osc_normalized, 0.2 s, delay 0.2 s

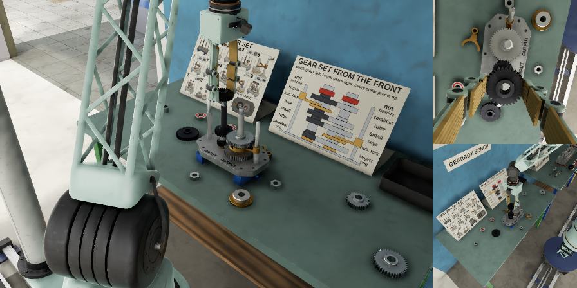R 655 350 271, -1 0 -100, -100 0 1, 65. Camera -160 -394 798, 61 57 -55, 69 -73 0

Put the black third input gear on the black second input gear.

[0.001, 0.000, 0.000, 0.000, 0.000, 0.000, 0.36]
